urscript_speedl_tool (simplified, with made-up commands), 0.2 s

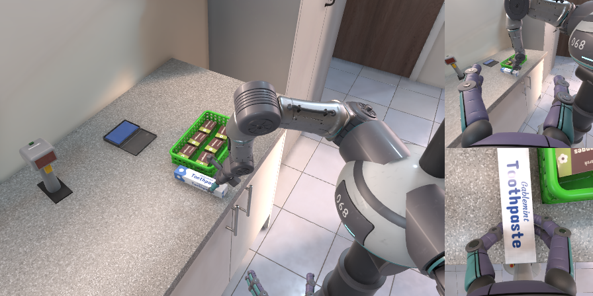R -22 781 630, -42 87 24, 49 0 87, 27, tips 0 -20 95, 8 19 96, -8 19 96. L 95 523 236, -11 7 99, 97 21 10, 83, tips 0 50 96, 8 -49 97, -8 -49 97. Camera 810, 0 71 71, 100 -1 0

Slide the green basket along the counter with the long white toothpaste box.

right: speedl(in_tool([-0.017, -0.054, 0.020, 0.06, -0.25, -0.09]), a=5)
right: rq_move(217)
right: set_thumb([0.000, -0.076, 0.072])
right: set_index([0.000, 0.068, 0.052])
right: set_middle([0.000, 0.070, 0.054])
left: speedl(in_tool([0.000, 0.000, 0.000, 0.00, 0.00, 0.00]), a=5)
left: rq_move(0)
left: set_thumb([0.000, 0.000, 0.000])
left: set_index([0.000, 0.000, 0.000])
left: set_middle([0.000, 0.000, 0.000])
